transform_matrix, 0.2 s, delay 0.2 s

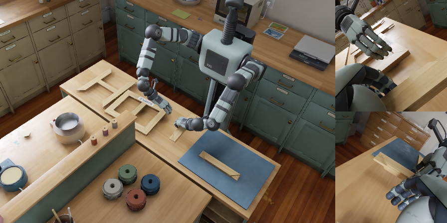R 464 -91 83, -32 9 -94, 3 100 9, 47, tips 12 9 104, 17 69 105, 4 70 105, -10 69 102. L 493 59 72, -30 -9 -95, -6 100 -8, 34, tips 13 -15 104, 17 -61 105, 4 -61 105, -11 -61 102. Base. Camera 1405 581 1303, -56 -39 -73, -62 78 6
right matrix: -0.947 0.027 -0.320 0.464 -0.002 0.996 0.090 -0.091 0.321 0.085 -0.943 0.083; gripper: 0.047; thumb: 0.012 0.009 0.104; index: 0.017 0.069 0.105; middle: 0.004 0.070 0.105; ring: -0.010 0.069 0.102
left matrix: -0.953 -0.060 -0.299 0.493 -0.033 0.995 -0.093 0.059 0.303 -0.078 -0.950 0.072; gripper: 0.034; thumb: 0.013 -0.015 0.104; index: 0.017 -0.061 0.105; middle: 0.004 -0.061 0.105; ring: -0.011 -0.061 0.102
base: 0.000 0.000 0.000

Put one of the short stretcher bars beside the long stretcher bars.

right matrix: -0.947 0.027 -0.320 0.464 -0.002 0.996 0.088 -0.090 0.321 0.084 -0.943 0.084; gripper: 0.048; thumb: 0.012 0.010 0.104; index: 0.017 0.068 0.105; ring: -0.010 0.070 0.102
left matrix: -0.953 -0.040 -0.301 0.494 -0.015 0.996 -0.087 0.055 0.303 -0.079 -0.950 0.073; gripper: 0.019; thumb: 0.014 -0.025 0.102; index: 0.017 -0.056 0.104; middle: 0.004 -0.058 0.104; ring: -0.011 -0.059 0.102
